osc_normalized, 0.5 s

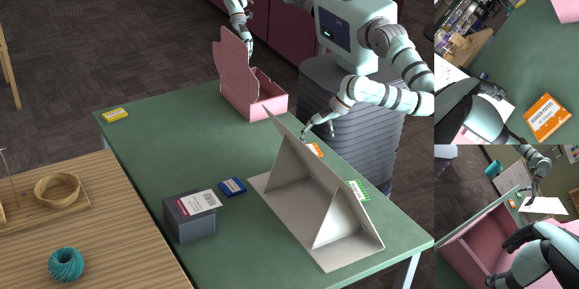R 457 -118 940, 20 6 -98, 0 100 7, 45, tips 13 11 104, 18 68 105, 4 68 106. L 471 387 878, 0 0 -100, -97 25 0, 81, tips 13 10 103, 18 -89 104, 4 -89 105. Base. Camera 1421 1503 1901, -37 -71 -59, -88 47 0

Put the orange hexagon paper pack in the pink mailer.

[0.000, 0.000, 0.000, 0.000, 0.000, 0.000, -0.12, 0.000, 0.000, 0.000, 0.000, 0.000, 0.000, 0.000, 0.000, 0.000, -0.039, -0.163, -0.356, 0.000, 0.000, 0.000, -1.00, 0.000, 0.000, 0.000, 0.000, 0.000, 0.000, 0.000, 0.000, 0.000, 0.000, 0.000, 0.000]
